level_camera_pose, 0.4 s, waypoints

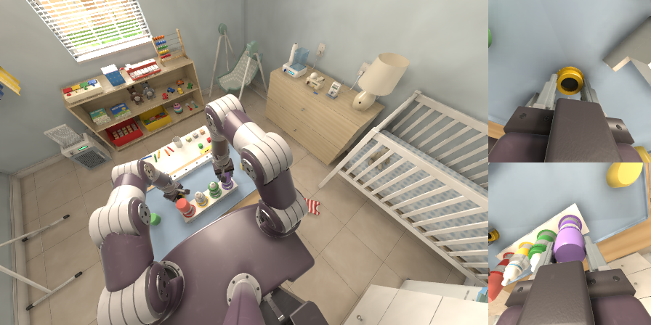R -102 782 403, 0 100 1, 95 0 31, 56. L -379 916 329, -1 100 1, 36 -1 93, 47. Base. Camera 940, 0 85 53, 100 0 0
R474695351500600501595500531056 L405729332499600501536499593047 B500500500

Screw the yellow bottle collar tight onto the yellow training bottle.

R475698351500600500595500531050 L405727332500600501536499593037
